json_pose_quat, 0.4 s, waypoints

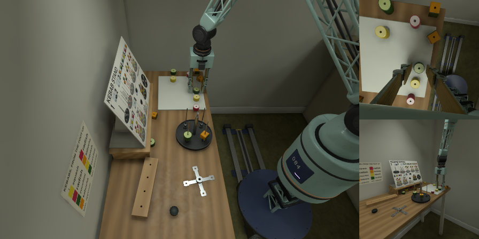R 437 -582 47, -1 1 -100, -97 22 1, 53. Base. Camera 821 286 874, -20 -61 -77, -96 26 5
{"arm": {"position": [0.437, -0.582, 0.047], "rotation": [0.001, 0.623, -0.782, -0.005], "gripper": 0.053}, "base": [0.000, 0.000, 0.000]}

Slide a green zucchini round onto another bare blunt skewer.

{"arm": {"position": [0.438, -0.582, 0.047], "rotation": [0.000, 0.623, -0.782, -0.001], "gripper": 0.013}}
